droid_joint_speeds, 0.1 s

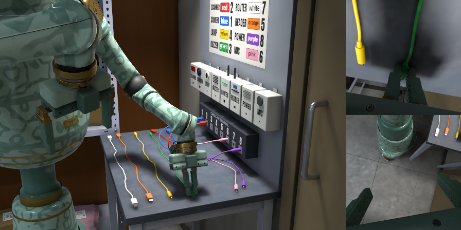R joints 75 59 -69 114 -114 116 -142, 357 -233 1165, -24 26 -93, 39 91 16, 110. L joints 18 31 -42 87 61 -70 -1, 422 191 835, 23 -28 -93, 77 63 0, 11. Torso joints 481. Base. Camera 766 -740 1394, -38 88 -30, 92 39 -2

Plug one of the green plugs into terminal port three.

[0.00, 0.00, 0.00, 0.00, 0.00, 0.00, 0.00, 0.00, 0.00, 0.00, 0.00, 0.00, 0.00, 0.00, 0.00, 1.00, 0.000, 0.000, 0.000, 0.00]
